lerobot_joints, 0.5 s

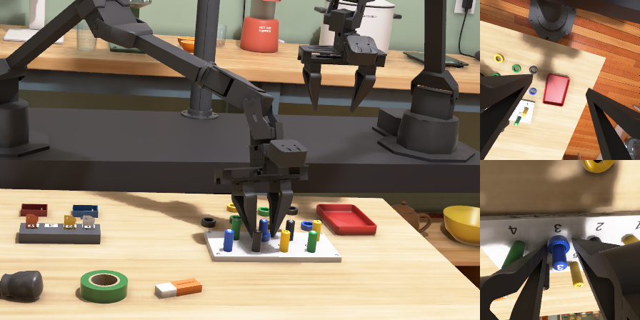R joints 46 51 55 -13 60 41, 512 -56 25, 31 5 -95, -17 99 0, 31. L joints 51 21 73 2 88 47, 337 113 192, -6 2 -100, 7 100 1, 66. Camera 1632 -449 480, -92 28 -28, 27 96 9
{"right_j1.pos": 46.1, "right_j2.pos": 51.4, "right_j3.pos": 54.7, "right_j4.pos": -12.7, "right_j5.pos": 59.7, "right_j6.pos": 41.2, "right_grip.pos": 47, "left_j1.pos": 51.3, "left_j2.pos": 21.0, "left_j3.pos": 73.5, "left_j4.pos": 1.9, "left_j5.pos": 88.5, "left_j6.pos": 47.2, "left_grip.pos": 100}

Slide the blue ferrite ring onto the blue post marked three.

{"right_j1.pos": 46.2, "right_j2.pos": 45.0, "right_j3.pos": 53.8, "right_j4.pos": -11.9, "right_j5.pos": 67.5, "right_j6.pos": 39.9, "right_grip.pos": 47, "left_j1.pos": 51.3, "left_j2.pos": 21.0, "left_j3.pos": 73.5, "left_j4.pos": 1.9, "left_j5.pos": 88.5, "left_j6.pos": 47.2, "left_grip.pos": 100}
